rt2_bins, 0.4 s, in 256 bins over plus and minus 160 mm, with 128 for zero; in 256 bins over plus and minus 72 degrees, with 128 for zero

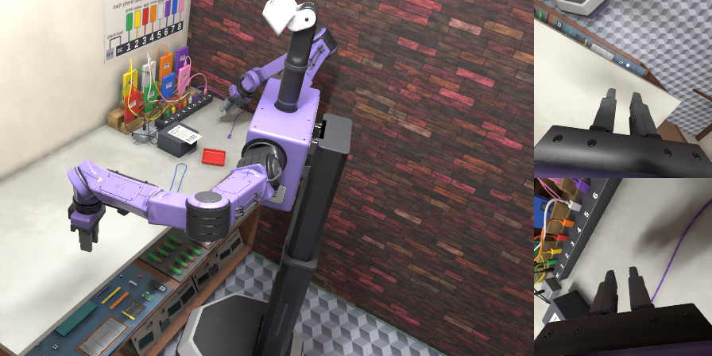R 322 -601 87, 50 -5 -86, -76 -51 -41, 21. L 450 420 200, 0 0 -100, 0 100 0, 24. Base. Camera 5 1332 1215, 3 -80 -59, -97 -17 18

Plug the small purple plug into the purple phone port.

0 103 158 115 145 169 101 198 128 128 128 128 128 128 190 128 128 128
